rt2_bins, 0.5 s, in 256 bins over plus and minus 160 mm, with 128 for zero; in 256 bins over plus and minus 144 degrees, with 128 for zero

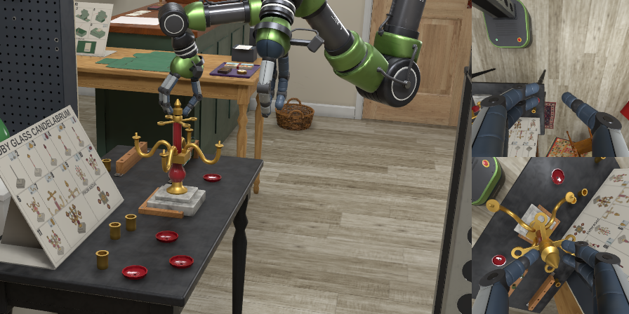R 665 -13 1016, 18 17 -97, 72 65 25, 34, tips 0 -26 146, 12 25 146, -12 25 147. L 342 524 1186, 1 -3 -100, 9 100 -3, 34, tips 0 26 146, 12 -25 146, -12 -25 147. Base. Camera 170 1724 1491, 18 -93 -32, -98 -20 3

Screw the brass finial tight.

0 131 128 128 131 128 182 186 128 128 128 128 128 128 128 128 128 128 128 128 128 128 128 186 128 128 128 128 128 128 128 128 128 128 128 128
